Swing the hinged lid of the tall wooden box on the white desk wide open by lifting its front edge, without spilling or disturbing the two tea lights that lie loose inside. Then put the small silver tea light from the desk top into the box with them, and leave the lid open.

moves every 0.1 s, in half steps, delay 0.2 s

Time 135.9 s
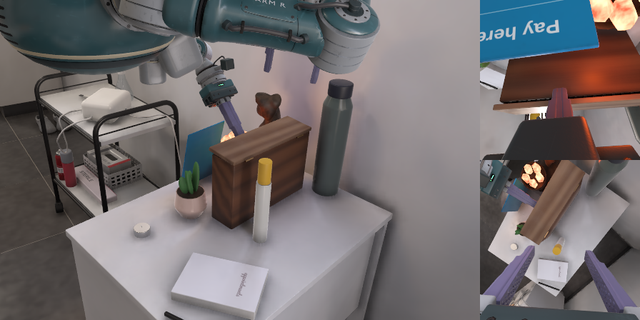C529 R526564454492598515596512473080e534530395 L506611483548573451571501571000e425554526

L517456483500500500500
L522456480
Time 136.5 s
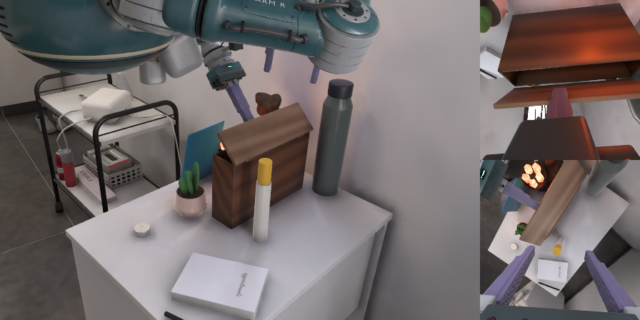C529 R526564454492598515596512473080e534530395 L511599478548573451571501571000e431551527

L530488469
L530494471
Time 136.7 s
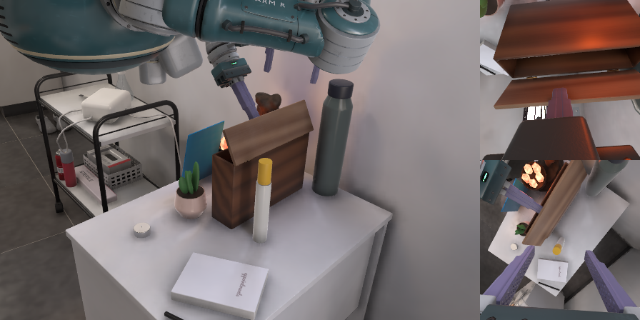C529 R526564454492598515596512473080e534530395 L514597475547573451571501571000e434551525

L525498476
L522500480
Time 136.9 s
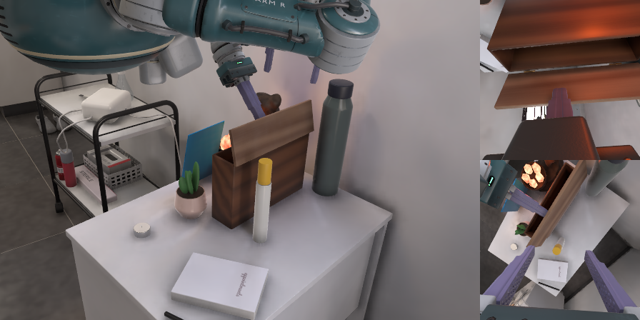C529 R526564454492598515596512473080e534530395 L517596472548573451571501571000e438551524

L515500484
L503494496e506492503
